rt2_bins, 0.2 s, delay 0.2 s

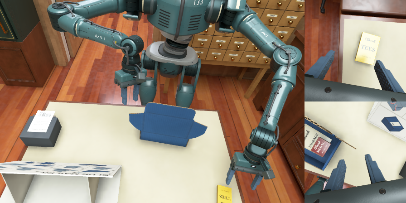R 449 -149 242, 27 1 -96, 68 -71 18, 40. L 645 307 87, 37 -2 -93, -6 -100 0, 83. Base. Camera 963 -47 809, -68 -2 -74, -12 99 8

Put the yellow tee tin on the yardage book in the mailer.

0 128 128 128 128 128 128 163 128 128 128 128 128 128 64 130 126 127
